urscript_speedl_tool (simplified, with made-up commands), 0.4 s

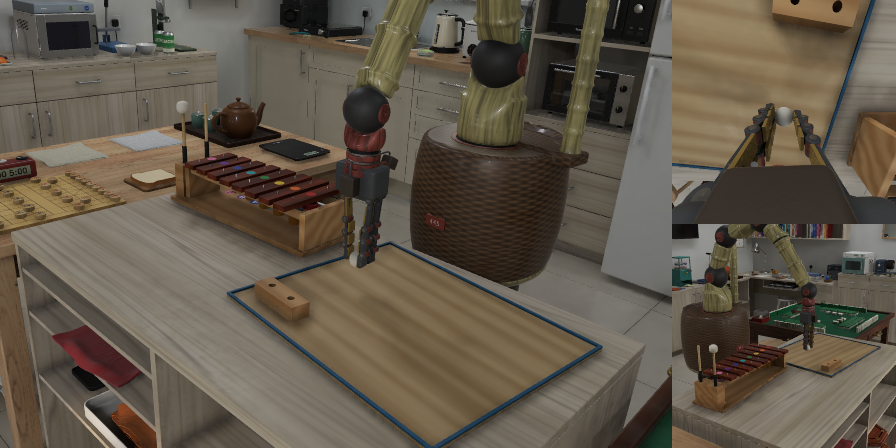R 66 524 1135, 0 100 1, -77 0 64, 29. Base. Camera 607, 2 38 92, 100 -5 0

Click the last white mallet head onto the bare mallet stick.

speedl(in_tool([-0.046, 0.197, -0.114, 0.00, 0.01, 0.00]), a=5)
rq_move(255)
set_base([0.000, 0.000, 0.000])
